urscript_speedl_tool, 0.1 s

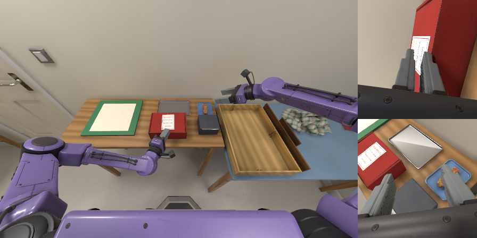R 221 417 481, -68 57 46, 57 0 83, 70. L -68 564 352, 33 20 92, 0 98 -21, 13. Base. Head 0 52. Camera 665, 0 78 62, 100 0 0

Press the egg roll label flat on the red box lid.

speedl(in_tool([0.000, 0.000, 0.000, 0.00, 0.00, 0.00]), a=5) # right
rq_move(65) # right
speedl(in_tool([-0.035, -0.059, 0.092, -0.64, -0.21, 0.01]), a=5) # left
rq_move(230) # left
set_base([0.000, 0.000, 0.00])
set_head([0.00, 0.00])
